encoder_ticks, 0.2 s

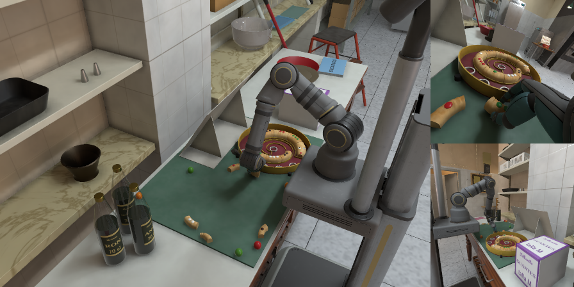R joints 10 53 33 125 -83 69 -148, 365 -7 35, 37 -15 -92, -39 -92 0, 9, tips 13 25 104, 13 55 105, 6 37 56. Torso joints 580. Base. Camera -60 1059 1045, 39 -69 -61, -87 -49 0
2162,2651,2425,3476,1105,2836,365,9,13,25,104,13,55,105,6,37,56,580,0,0,2048

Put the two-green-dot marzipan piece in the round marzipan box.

2191,2588,2459,3491,1175,2850,333,0,14,36,100,15,44,101,6,37,54,581,0,0,2048
